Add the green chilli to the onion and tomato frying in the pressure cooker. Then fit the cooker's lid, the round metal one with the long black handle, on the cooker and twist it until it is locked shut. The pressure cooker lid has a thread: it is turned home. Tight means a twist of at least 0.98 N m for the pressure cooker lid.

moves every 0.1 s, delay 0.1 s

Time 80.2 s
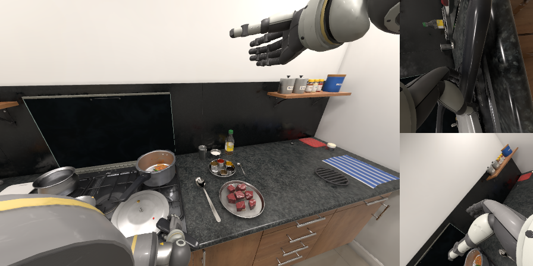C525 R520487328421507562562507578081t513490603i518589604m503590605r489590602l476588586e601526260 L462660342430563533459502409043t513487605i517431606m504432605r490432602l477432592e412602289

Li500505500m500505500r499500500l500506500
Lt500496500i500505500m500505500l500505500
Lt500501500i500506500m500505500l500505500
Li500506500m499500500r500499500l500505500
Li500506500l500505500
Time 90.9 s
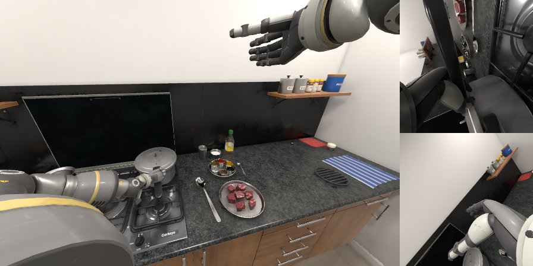C525 R520487328421507562562507578081t513490603i518589604m503590605r489590602l476588586e601526260 L440630394473549583405501469015t513475603i517452605m504443603r490434601l476447592e391559302

L500497501499500500500
L500497501499500499500
L500498501499500499500t503475490i499513494m499506499r500503501
L500498500
L500498500501499501500
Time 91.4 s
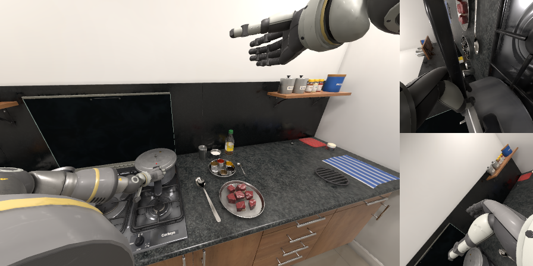C525 R520487328422507562562507578081t513490603i518589604m503590605r489590602l476588586e601526260 L440630394475554580405502469013t514474602i517453604m504443604r490434602l476447592e391558303

Lt501478491i500511496m500507498r500505499
L501498500501500500500
hold
hold
hold
